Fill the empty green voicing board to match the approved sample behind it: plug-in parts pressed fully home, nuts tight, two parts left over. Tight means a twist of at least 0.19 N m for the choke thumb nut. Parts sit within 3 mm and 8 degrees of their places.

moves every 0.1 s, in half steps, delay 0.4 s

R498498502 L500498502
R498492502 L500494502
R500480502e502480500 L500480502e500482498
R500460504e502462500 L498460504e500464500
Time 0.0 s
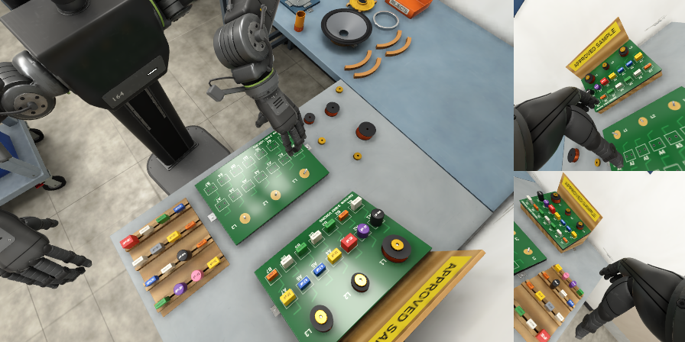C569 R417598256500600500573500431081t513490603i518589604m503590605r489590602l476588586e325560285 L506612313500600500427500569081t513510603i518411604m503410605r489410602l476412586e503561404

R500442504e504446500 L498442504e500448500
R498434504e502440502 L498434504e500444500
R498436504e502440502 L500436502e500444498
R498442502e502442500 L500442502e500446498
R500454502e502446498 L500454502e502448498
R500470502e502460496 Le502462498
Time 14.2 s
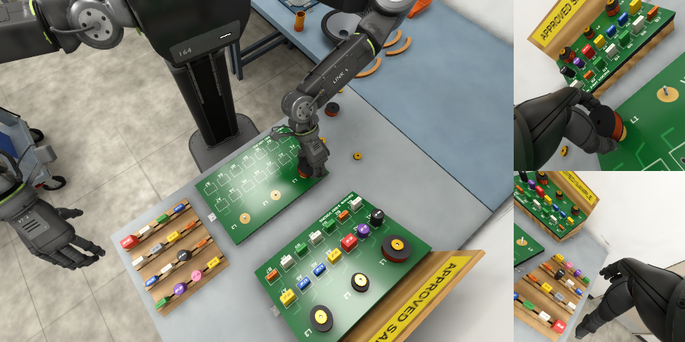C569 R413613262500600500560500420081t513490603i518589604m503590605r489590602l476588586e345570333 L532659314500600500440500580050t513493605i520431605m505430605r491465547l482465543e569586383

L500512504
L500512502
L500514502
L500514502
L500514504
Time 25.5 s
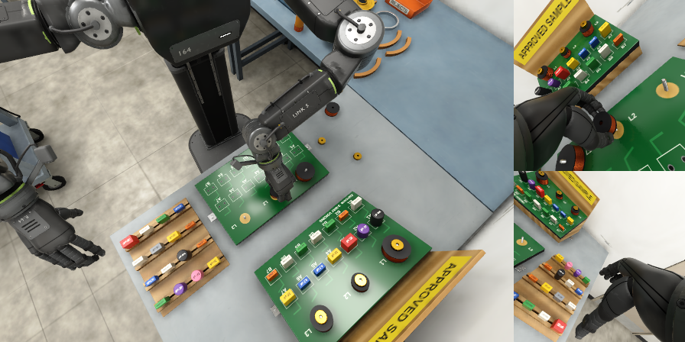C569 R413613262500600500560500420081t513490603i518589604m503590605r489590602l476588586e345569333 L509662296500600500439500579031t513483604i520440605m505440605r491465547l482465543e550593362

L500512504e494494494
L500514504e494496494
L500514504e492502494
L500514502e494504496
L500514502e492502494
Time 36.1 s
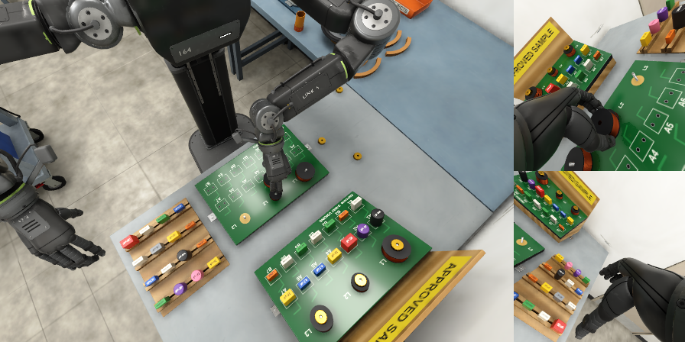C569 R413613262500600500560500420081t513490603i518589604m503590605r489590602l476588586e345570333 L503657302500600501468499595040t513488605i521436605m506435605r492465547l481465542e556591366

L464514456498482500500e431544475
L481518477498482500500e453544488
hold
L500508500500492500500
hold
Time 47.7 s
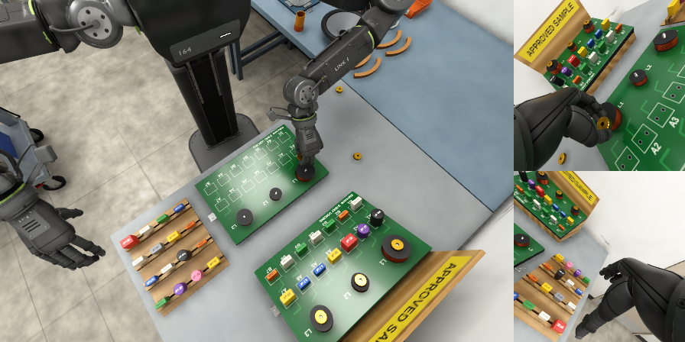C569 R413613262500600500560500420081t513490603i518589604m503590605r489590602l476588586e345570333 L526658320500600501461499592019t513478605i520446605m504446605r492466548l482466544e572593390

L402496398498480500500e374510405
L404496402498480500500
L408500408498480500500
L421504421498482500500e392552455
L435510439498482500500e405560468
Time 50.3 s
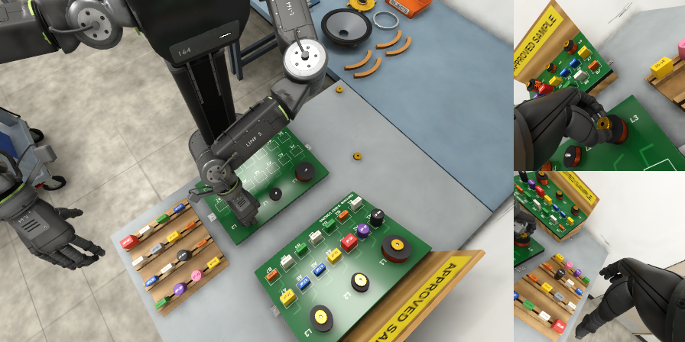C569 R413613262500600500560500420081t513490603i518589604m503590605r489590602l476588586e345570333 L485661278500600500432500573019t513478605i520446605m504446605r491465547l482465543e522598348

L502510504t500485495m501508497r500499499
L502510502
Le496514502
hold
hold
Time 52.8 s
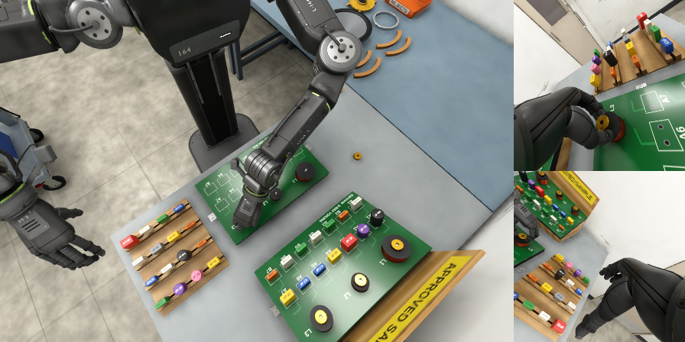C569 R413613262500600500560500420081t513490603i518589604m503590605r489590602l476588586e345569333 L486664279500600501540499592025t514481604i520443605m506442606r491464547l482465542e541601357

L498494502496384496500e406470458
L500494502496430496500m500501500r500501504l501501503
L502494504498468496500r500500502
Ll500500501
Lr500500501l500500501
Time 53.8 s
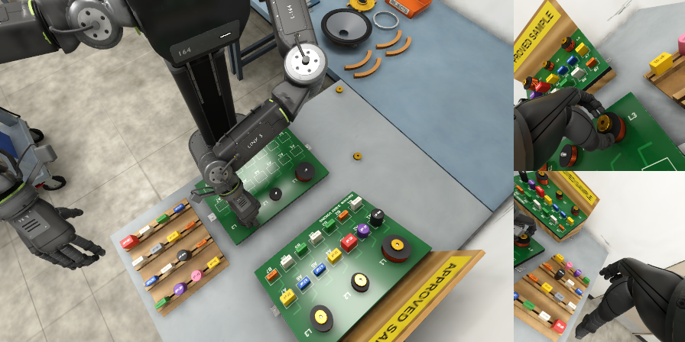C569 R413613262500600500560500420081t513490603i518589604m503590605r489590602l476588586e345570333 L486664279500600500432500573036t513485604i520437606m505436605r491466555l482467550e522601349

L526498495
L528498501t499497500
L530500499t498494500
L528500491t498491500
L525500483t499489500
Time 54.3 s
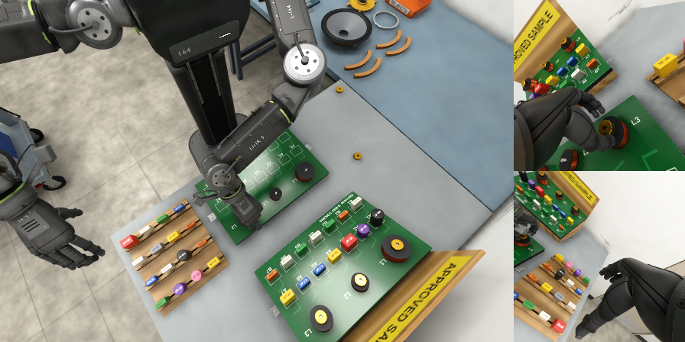C569 R413613262500600500560500420081t513490603i518589604m503590605r489590602l476588586e345570333 L487664277500600501432499573038t513488604i520437606m505436605r491466556l482467550e522601349

L515498475t501487500
L503498472t504486500e474514497
L487498475t506489499
L475500483t507494499
L470498495t506500500
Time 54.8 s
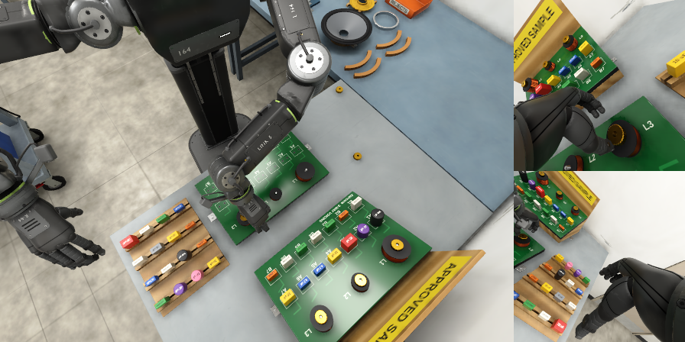C569 R413613263500600500560500420081t513490603i518589604m503590605r489590602l476588586e345570333 L493664275500600501432499573041t508490604i520437606m505436605r491466556l482467550e524601350

L470498509t504503501
L479498519t502506501
L485500525t501509502
L493500528t499513502
L501500530t496515502
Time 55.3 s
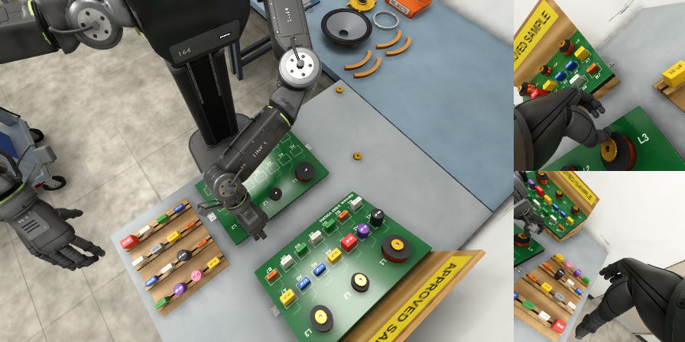C569 R413613262500600500560500420081t513490603i518589604m503590605r489590602l476588586e345570333 L490664271500600501432499573026t514475603i520437606m505436605r491466556l482467550e519603349

L509500530t492518502
L519500525t490518501
L527500517t486513500
L532500507t488505499
L528500493t491498499
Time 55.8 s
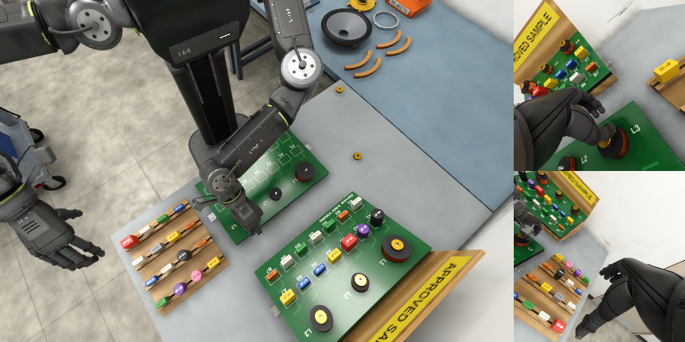C569 R413613262500600500560500420081t513490603i518589604m503590605r489590602l476588586e345569333 L487664274500600500432500573026t522475603i520437606m505436605r491466556l482467550e520603349

L521500483t495496500
L509498478t501493501
L499498476t505492501
L489498478t507491501
L477498483t510490500
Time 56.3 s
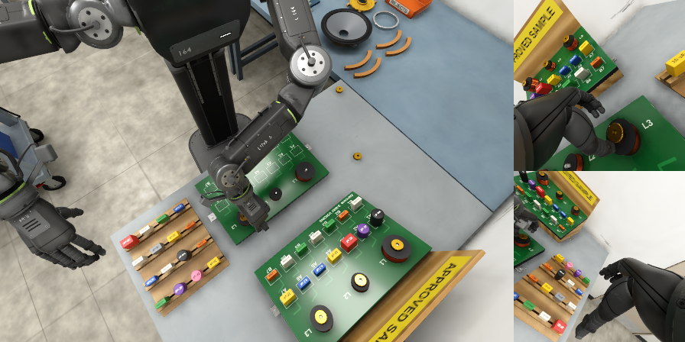C569 R413613262500600500560500420081t513490603i518589604m503590605r489590602l476588586e345570333 L492664276500600500432500573045t508494604i520437606m505436605r491466556l482467550e525604350

L470500491t513492500
L466500503t515497501
L471500515t514504501e490496496
L481500527t510508502
L493500530t504511502
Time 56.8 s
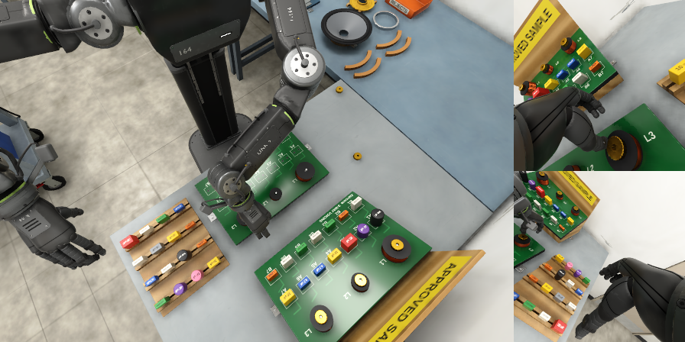C569 R413613263500600500560500420081t513490603i518589604m503590605r489590602l476588586e345570333 L492664272500600501432499573035t503484604i520437606m505436605r491466556l482467550e521604349

L503500530t499512502
L513500525t497512501
L519498519t495508500
L525498513t493505500
L528498505t492501500
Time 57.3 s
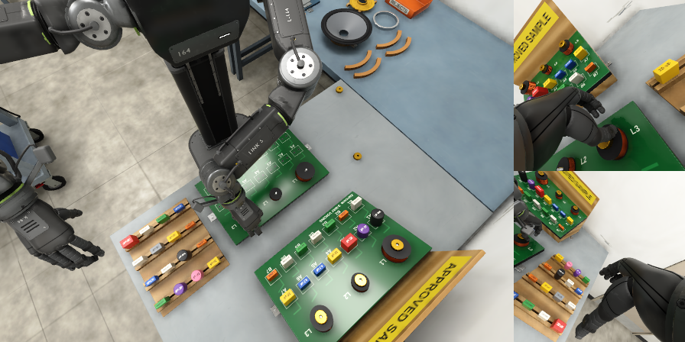C569 R413613262500600500560500420081t513490603i518589604m503590605r489590602l476588586e345570333 L487664274500600500432500573031t523480604i520437606m505436605r491466556l482467550e519603349

L528498495t491496500
L525498485t490492500
L517498477t489487500
L507498472t492483500
L493500472t499481499
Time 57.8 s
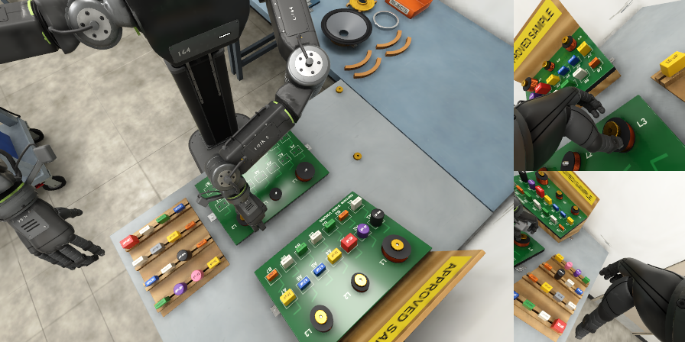C569 R413613262500600500560500420081t513490603i518589604m503590605r489590602l476588586e345570333 L490664277500600500432499573047t521496604i520437606m505436605r491466556l482467550e524603350

L479500479t505484499
L470498493t508490499
L468498505t508497501
L475498517t508503502
L483498525t507508502
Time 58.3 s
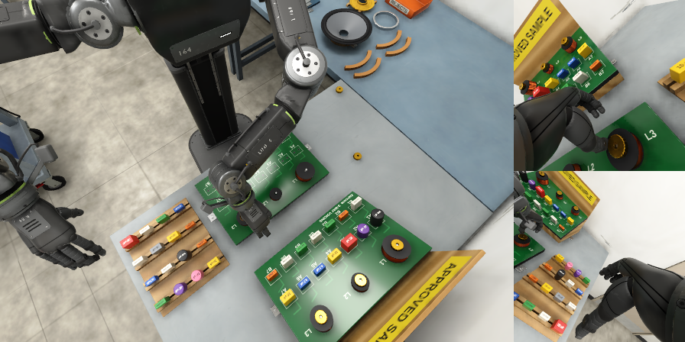C569 R413613262500600500560500420081t513490603i518589604m503590605r489590602l476588586e345570333 L493664272500600501432499573033t503482603i520437606m505436605r491466556l482467550e522603349

L491500528t505513503
L499500530t502518503
L507500528t498522504
L513500525t493526504
L519502519t491530504
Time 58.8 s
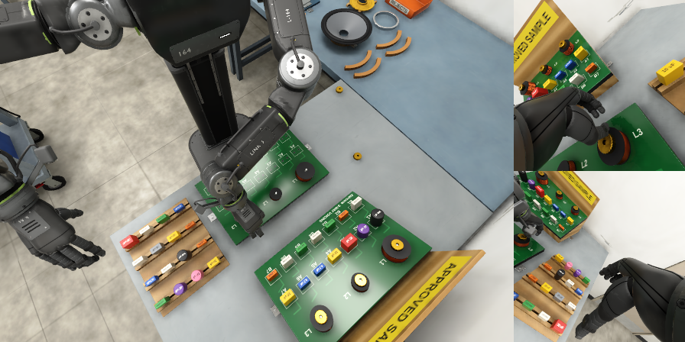C569 R413613262500600500560500420081t513490603i518589604m503590605r489590602l476588586e345570333 L488664273500600500432500573019t516468601i520437606m505436605r491466556l482467550e519604349

L523502515t485534503e516496503
L522502507t482536502
L522502499t475537501
L514504491t471536499
L503506488t469534498
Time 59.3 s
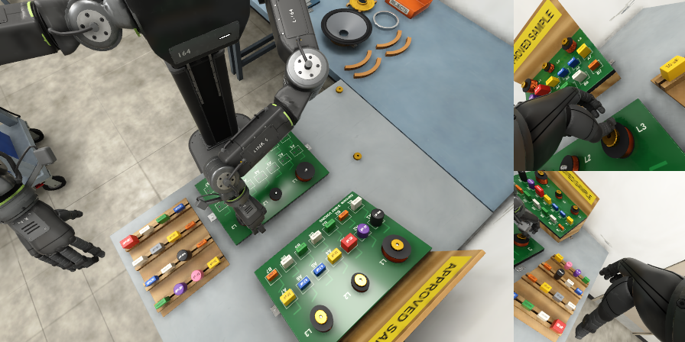C569 R413614262500600500560500420081t513490603i518589604m503590605r489590602l476588586e345569333 L490664275500600500431500573021t529470601i520437606m505436605r491466556l482467550e523604350

L492506490t468529496
L480508495t468523495
L474508505t470519495
L471508517t471515494
L477506527t474512494
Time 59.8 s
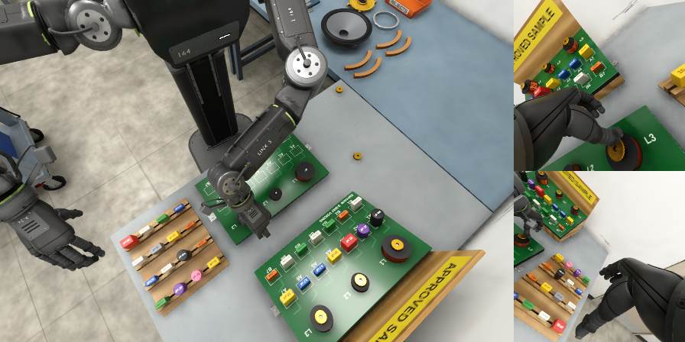C569 R413613262500600500560500420081t513490603i518589604m503590605r489590602l476588586e345569333 L492663272499600500431499572036t528486604i520437606m505436605r491466556l482467550e522603349

L485506535t477512495
L498504538t479512495
L510502536t481504495
L503498530t493495497e516492503
L489500526t510493503e506484498
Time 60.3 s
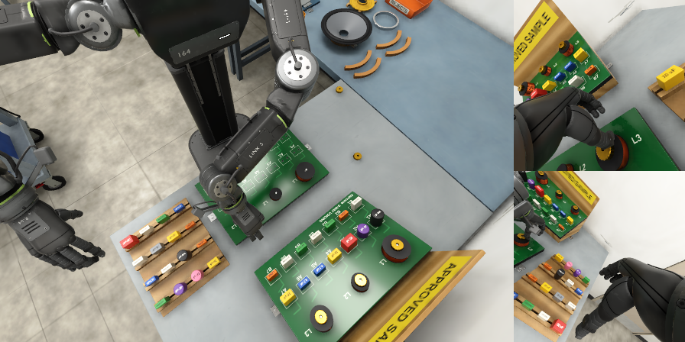C569 R413614262500600500560500420081t513490603i518589604m503590605r489590602l476588586e345569333 L488664270499600500431499572033t515482604i520437606m505436605r491466556l482467550e518603348

L483500523t515493505e502480496
Lt515494504
L494498510t508496502
Lt505498501
hold
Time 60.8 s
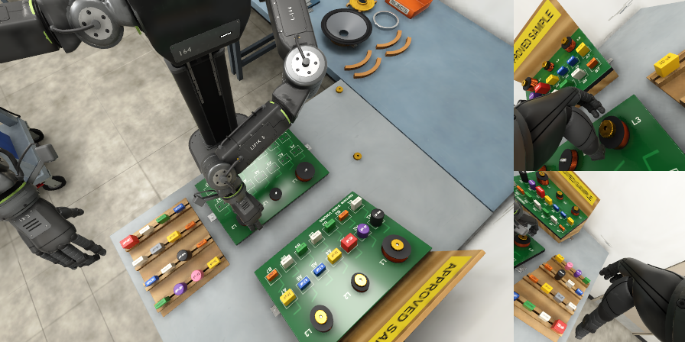C569 R413613262500600500560500420081t513490603i518589604m503590605r489590602l476588586e345570333 L487665277500600500432500573041t499490601i520437606m505436605r491466556l482467550e522603349

hold
L510498492
L519498485
L526498489
L526498497
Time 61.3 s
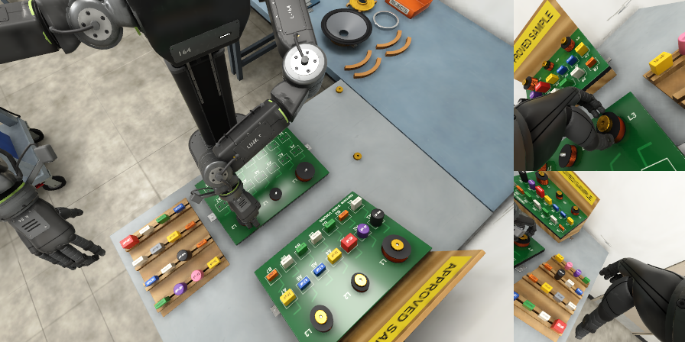C569 R413613262500600500560500420081t513490603i518589604m503590605r489590602l476588586e345570333 L486665279500600500432500573036t512485605i520437606m505436605r491466556l482467550e522601349

L528498501t500496500
L530498499
L528500491t498491499
L523500481t499488499
L513498473t501486499e482512499
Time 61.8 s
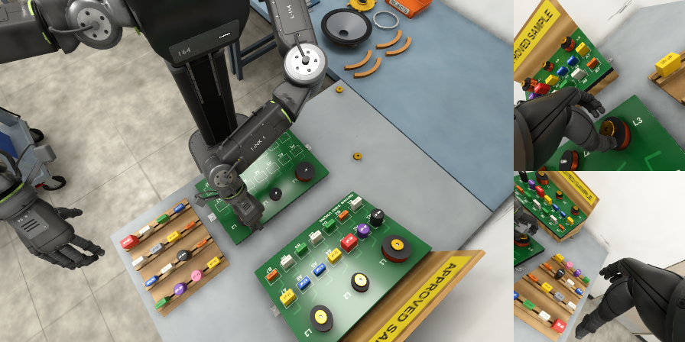C569 R413613262500600500560500420081t513490603i518589604m503590605r489590602l476588586e345570333 L488665277500600501432499573041t514490605i520437606m505436605r491466556l482467550e522601349

L501498472t504486499e470516495
L485498477t507489499
L473498485t507495499
L470500497t505500500
L472498509t503503501
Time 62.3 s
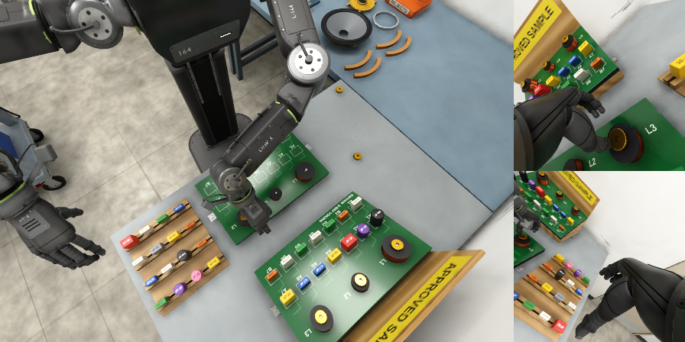C569 R413613262500600500560500420081t513490603i518589604m503590605r489590602l476588586e345570333 L493665274500600501432499573036t507485604i520437606m505436605r491466556l482467550e524602350

L481500519t502506502
L487498527t500509502
L495500528t498513502
L503500530t495516502
L513500527t491519502
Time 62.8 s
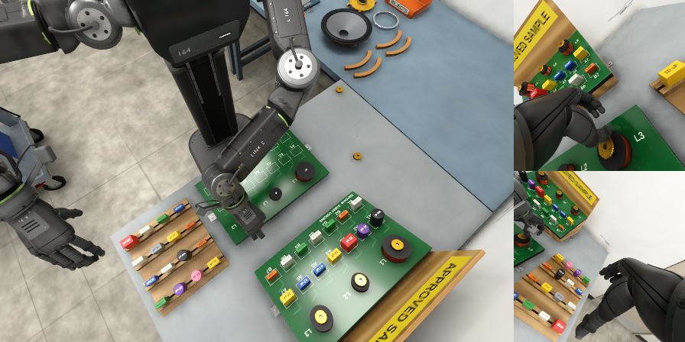C569 R413613262500600500560500420081t513490603i518589604m503590605r489590602l476588586e345569333 L489665271500600501432500573024t515474602i520437606m505436605r491466556l482467550e518603349

L521500523t490519502
L529500517t486515501
L532500505t487505500
L526500493t491498499
L519500483t499492500
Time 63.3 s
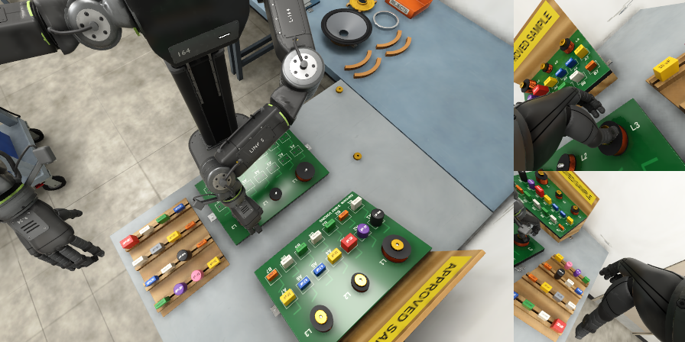C569 R412613262500600500560500420081t513490603i518589604m503590605r489590602l476588586e345569333 L487665275500600500432500573036t523486604i520437606m505436605r491466556l482467550e521604349

L507498478t503491500
L499496476t506491500
L487496477t508491500
L475498483t511491500
L468500493t513494501
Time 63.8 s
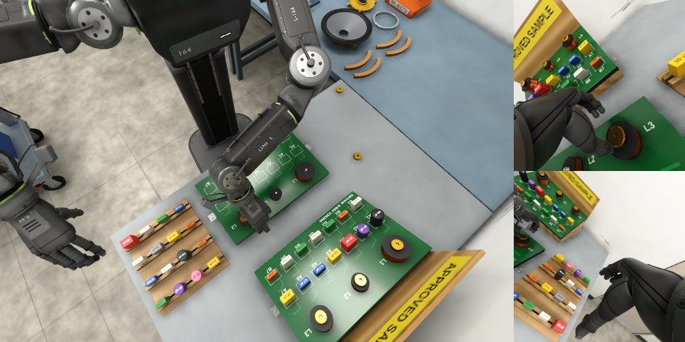C569 R413613262500600500560500420081t513490603i518589604m503590605r489590602l476588586e345570333 L492665275500600501432499573044t507494604i520437606m505436605r491466556l482467550e524604350

L466500505t513500501
L473500519t510506502
L483500527t506509501
L497500530t501511501
L507498528t497510501
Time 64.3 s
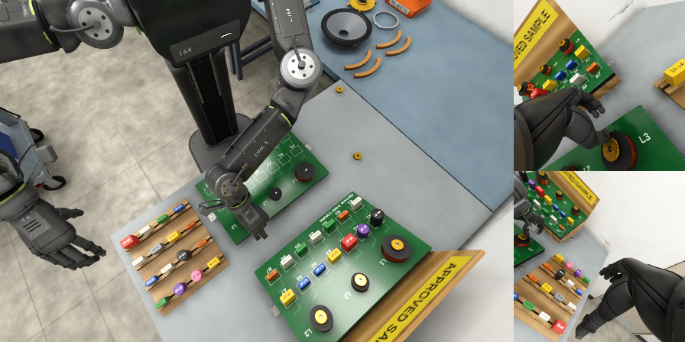C569 R413613262500600500560500420081t513490603i518589604m503590605r489590602l476588586e345570333 L491665271500600501432499573027t510476603i520437606m505436605r491466556l482467550e519604349

L515498523t496508501e524492505
L519498517t492506501
L524498511t490502500
L528498503t489498500
L528500493t490494500
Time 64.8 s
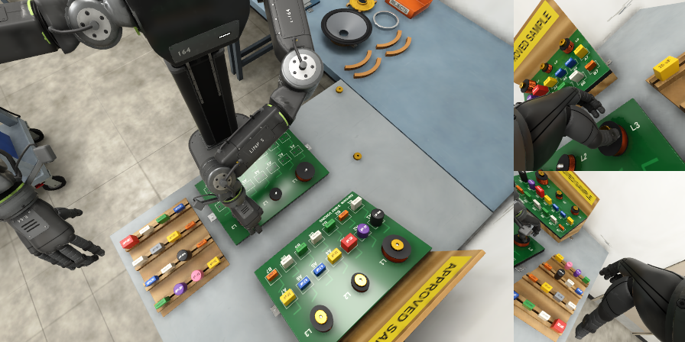C569 R413613262500600500560500420081t513490603i518589604m503590605r489590602l476588586e345570333 L487665275500600500432500573036t523486604i520437606m505436605r491466556l482467550e520605349

L525500483t491490499
L515498475t494487499
L503498472t499485499
L487498477t504487500
L475498485t505493500
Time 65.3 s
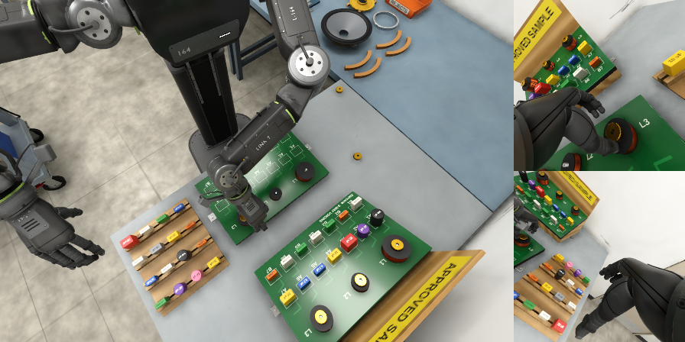C569 R413613262500600500560500420081t513490603i518589604m503590605r489590602l476588586e345570333 L491665276500600500432499573047t514496605i520437606m505436605r491466556l482467550e524604350

L470498497t508496500
L470498507t509501501
L477500517t509506502
L483500525t508511503
L491500528t507516503
